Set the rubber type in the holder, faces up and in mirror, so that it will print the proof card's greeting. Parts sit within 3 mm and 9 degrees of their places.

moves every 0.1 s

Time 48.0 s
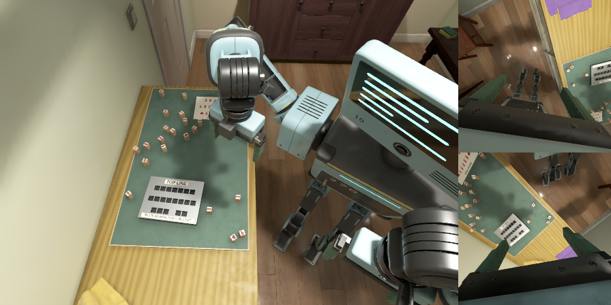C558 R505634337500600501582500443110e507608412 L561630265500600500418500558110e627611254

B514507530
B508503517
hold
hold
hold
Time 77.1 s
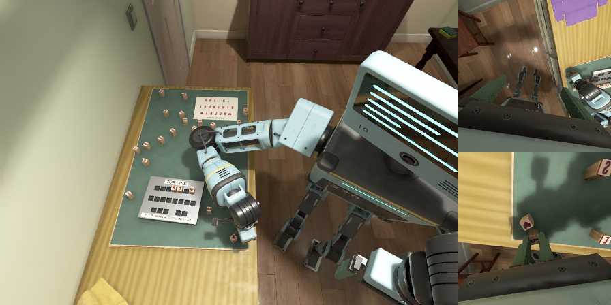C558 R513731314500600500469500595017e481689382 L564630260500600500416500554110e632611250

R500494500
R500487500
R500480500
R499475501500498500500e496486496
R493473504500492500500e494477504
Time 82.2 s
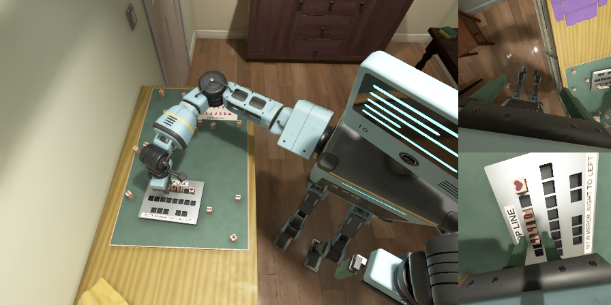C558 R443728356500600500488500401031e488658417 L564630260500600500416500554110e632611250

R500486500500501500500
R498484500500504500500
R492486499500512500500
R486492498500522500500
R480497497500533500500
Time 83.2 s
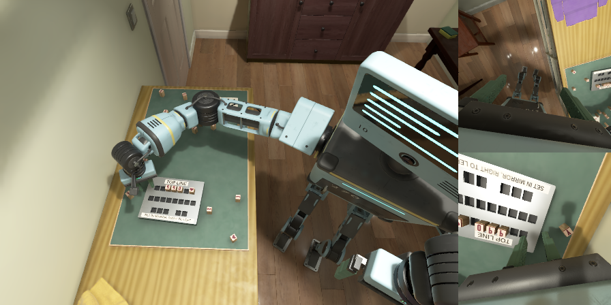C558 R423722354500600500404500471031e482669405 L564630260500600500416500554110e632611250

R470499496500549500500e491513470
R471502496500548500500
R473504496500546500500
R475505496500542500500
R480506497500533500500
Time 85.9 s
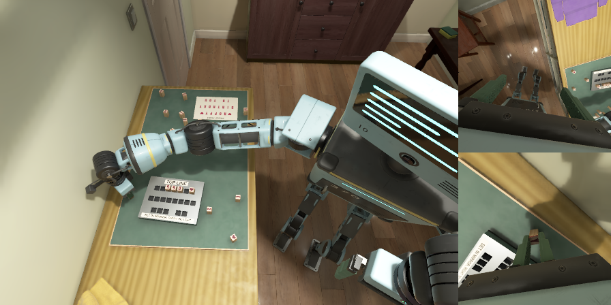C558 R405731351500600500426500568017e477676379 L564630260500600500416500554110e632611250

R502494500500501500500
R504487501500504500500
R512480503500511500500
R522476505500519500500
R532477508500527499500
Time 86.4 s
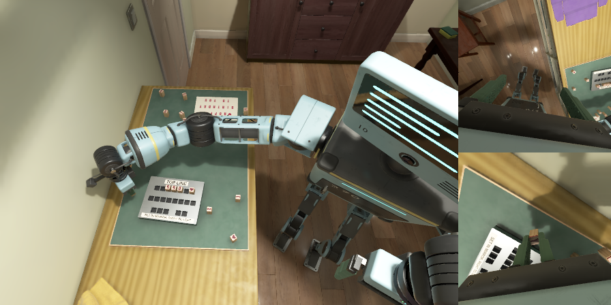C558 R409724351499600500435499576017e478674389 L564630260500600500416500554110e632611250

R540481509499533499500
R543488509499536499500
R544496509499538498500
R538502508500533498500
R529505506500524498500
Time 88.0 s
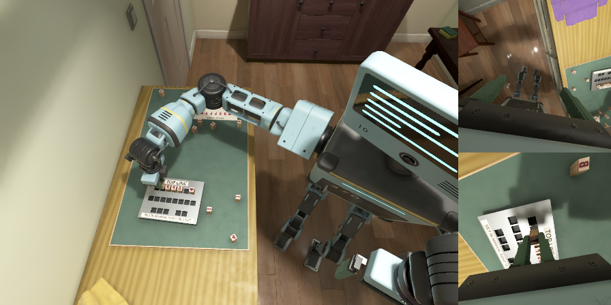C558 R437721357500600500512500599017e487659416 L564630260500600500416500554110e632611250

R500516500
R500515500
R500513500
R500510499
R500506500
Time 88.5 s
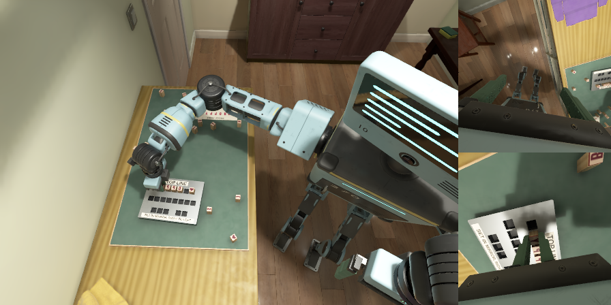C558 R437729357500600500512500599017e487660415 L564630260500600500416500554110e632611250

R500503500
hold
hold
R500503500500500499514
hold
hold
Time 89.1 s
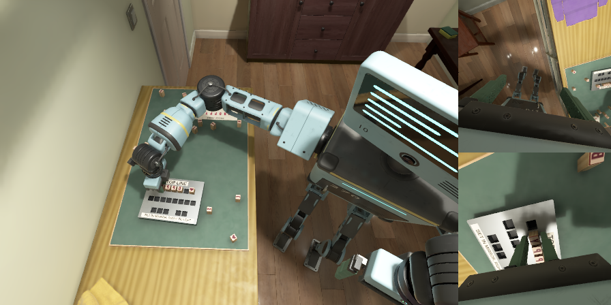C558 R437729357500600500512500599031e487661415 L564630260500600500416500554110e632611250

hold
hold
hold
hold
R500495500
R500489500
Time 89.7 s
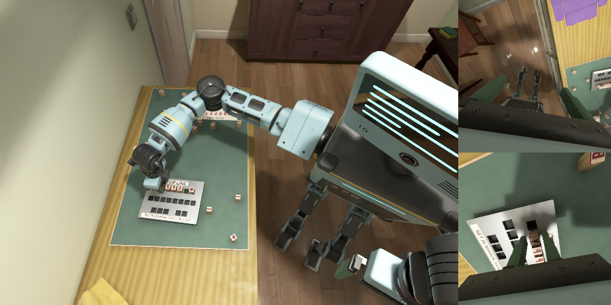C558 R437729357500600500512500599031e487660415 L564630260500600500416500554110e632611250

R502484499500499500500
R505481497500495500500
R514483491500486500500
R524488484500477500500
R537494475500465500500
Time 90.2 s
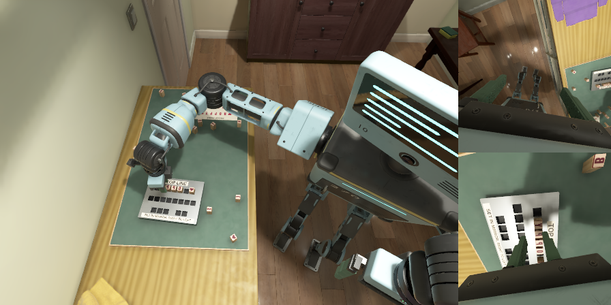C558 R443720353500600500492500600031e488658416 L564630260500600500416500554110e632611250

R546499468501455501500
R551501465501451501500
R553500464500449500500
R553500464500448499500
R553501464500449499500e489527474
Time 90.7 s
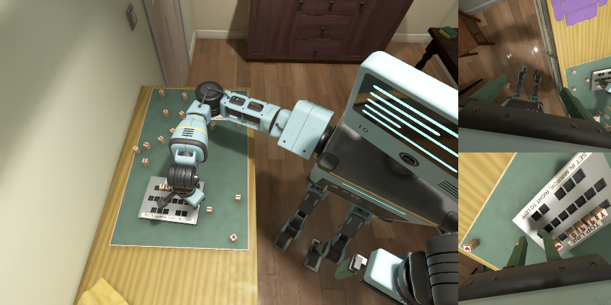C558 R470720334500600500415499553031e484666410 L564630260500600500416500554110e632611250

R553501463500449500500e488527466
R552502464500449500500e490531459
R550505466500451500500e493532456
R546508469500456500500e496528456
R536509476500465500500
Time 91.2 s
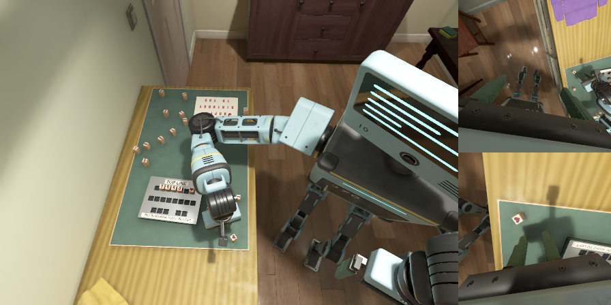C558 R498722315500600500407500463031e479682388 L564630260500600500416500554110e632611250

R524508483500476500500
R514505491500487500500
R506503496500495500500
R501501499500498499500
hold
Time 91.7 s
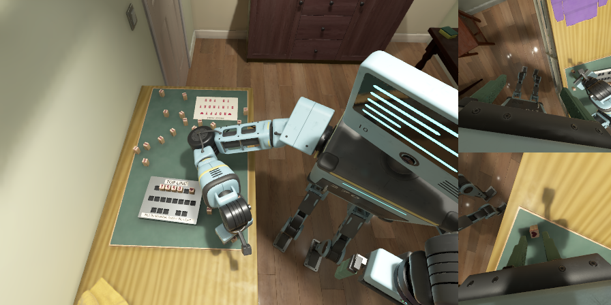C558 R505724309499600500419500441031e480686380 L564630260500600500416500554110e632611250

hold
hold
R500504500500502500500
R500509499500503500500
R500512499
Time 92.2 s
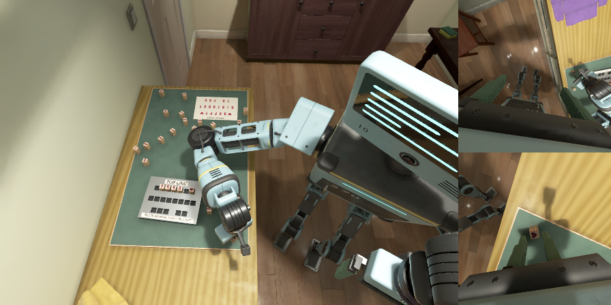C558 R505725310500600500419500442031e480687380 L564630260500600500416500554110e632611250

R500513500
R500510500
R500507500
hold
hold
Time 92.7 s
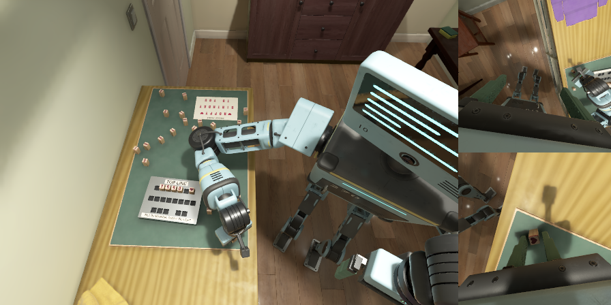C558 R505731309500600500418500443031e480689381 L564630260500600500416500554110e632611250

R500500500500500500469
hold
hold
hold
hold
hold
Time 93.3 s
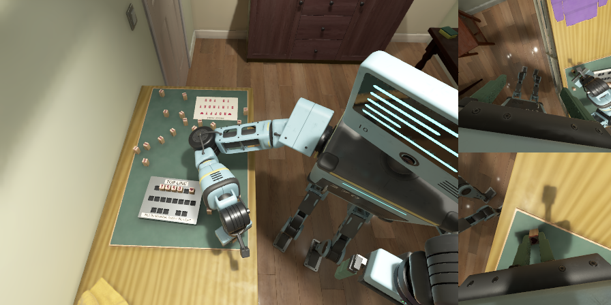C558 R505731309500600500418500443018e480689381 L564630260500600500416500554110e632611250

R499494501
R495487503500499500500
R485479510500495500500
R474474518500491500500
R460473526500488500500
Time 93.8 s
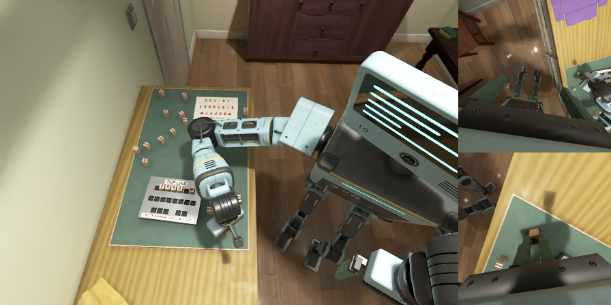C558 R499722314500600500422500437018e479682387 L564630260500600500416500554110e632611250

R450476532500484500500
R445483535500482500500
R443490536500481501500
R442496537500481501500
R442499537500481501500
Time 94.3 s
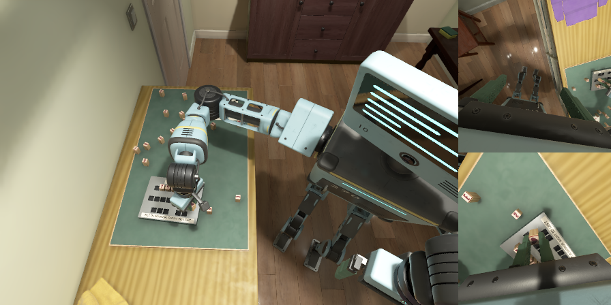C558 R469714333500600500447500415018e484666409 L564630260500600500416500554110e632611250

R442501537500481501500
R443502537500481501500
R445504535500482501500
R450507531501483501500
R461509525501487501500
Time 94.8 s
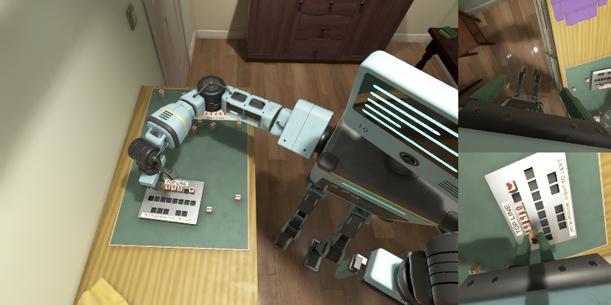C558 R437717355500600500480500402018e486660414 L564630260500600500416500554110e632611250

R473509517500491500500
R486506508500494500500
R495503502
R498501500
hold
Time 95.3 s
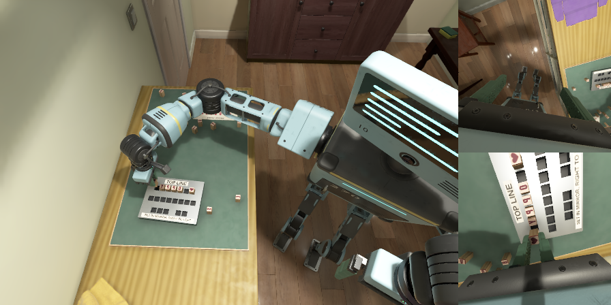C558 R431719358500600500487500401018e486662413 L564630260500600500416500554110e632611250

R500500500
hold
R501501500
R501504500
R500507500
R500511500
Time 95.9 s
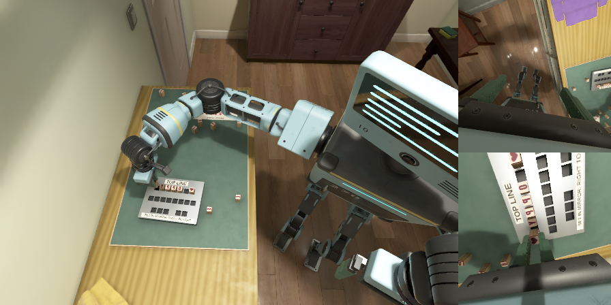C558 R431721358500600500487500401017e486662413 L564630260500600500416500554110e632611250

R500515500
R500516499
R500515499
R500512500
R500509500
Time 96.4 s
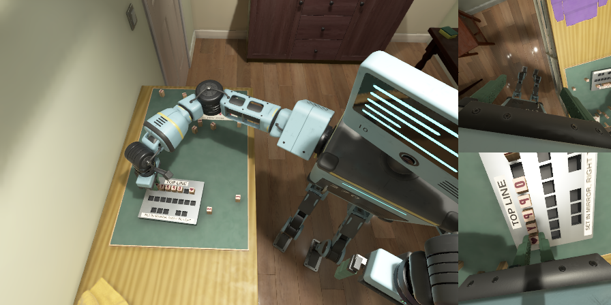C558 R431728358500600500487500401017e485664412 L564630260500600500416500554110e632611250

hold
hold
hold
R501501500500499500514
hold
R500501500500500500500
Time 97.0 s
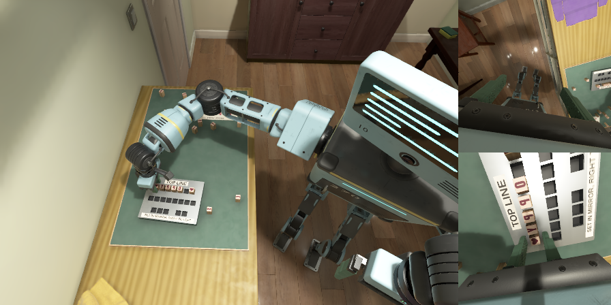C558 R431729358500600500488500401031e485664412 L564630260500600500416500554110e632611250

hold
hold
hold
R500496500
R500491500
R500486501
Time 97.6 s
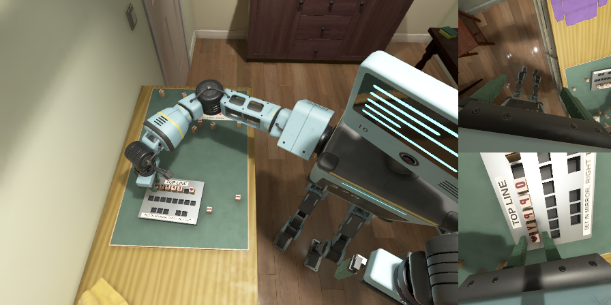C558 R431727358500600500488500401031e486663413 L564630260500600500416500554110e632611250

R499484503
R495487509
R489492518
R482497530500501500500
R477501540
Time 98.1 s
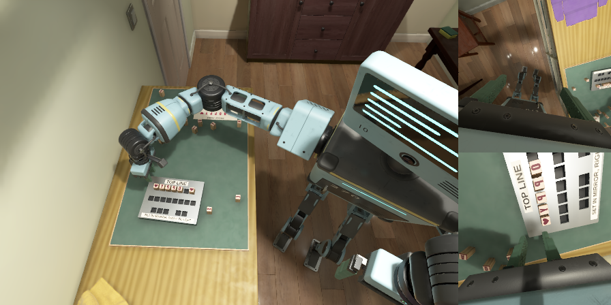C558 R425722368500600500487500401031e487660415 L564630260500600500416500554110e632611250

R475503544500501500500
R475505543500502500500
R480505535
R487505524
R493504513
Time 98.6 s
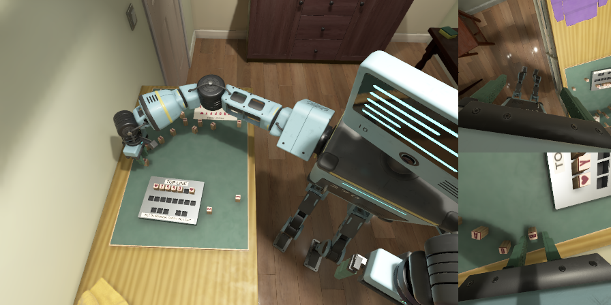C558 R415724387500600499485499401031e487660415 L564630260500600500416500554110e632611250

R496502505
hold
R500500500
hold
hold
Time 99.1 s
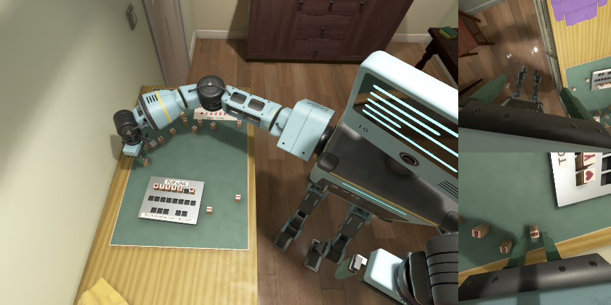C558 R415725388500600500485500401031e487661415 L564630260500600500416500554110e632611250

R500504500
R501508500
R501511499
R500511499
R500510500
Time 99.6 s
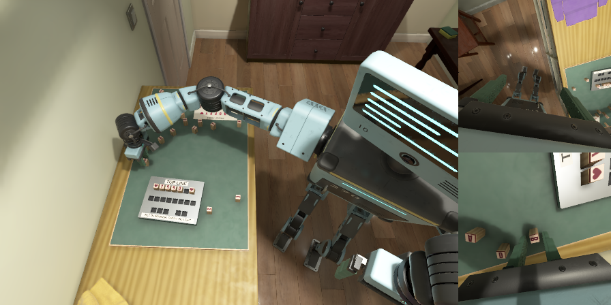C558 R415729388500600500485500401031e486661414 L564630260500600500416500554110e632611250

R500507500
R500503500
hold
R500500500500500500469
hold
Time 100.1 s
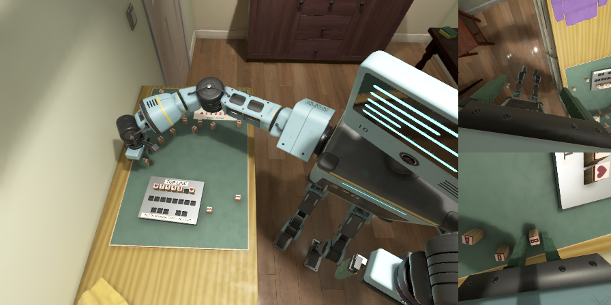C558 R415731388500600500485500401023e486662414 L564630260500600500416500554110e632611250

hold
hold
hold
hold
R502494499
R505487497
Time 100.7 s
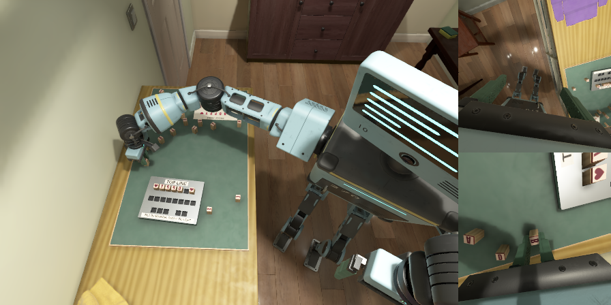C558 R416729387500600500485500401017e487661414 L564630260500600500416500554110e632611250

R513479490e506488510
R523474481e508486513
R534472471500499500500
R543476464
R548483460
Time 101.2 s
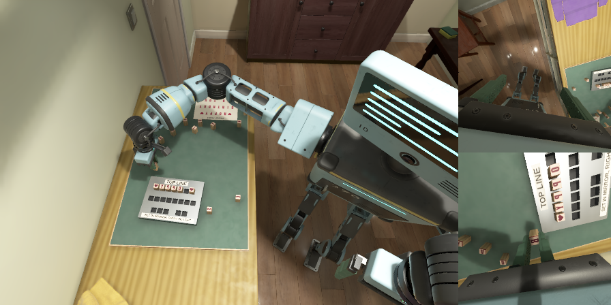C558 R432716373499600500486500401017e491653421 L564630260500600500416500554110e632611250

R550491458
R550498458500499499500
R550502458
R547505459
R543508463
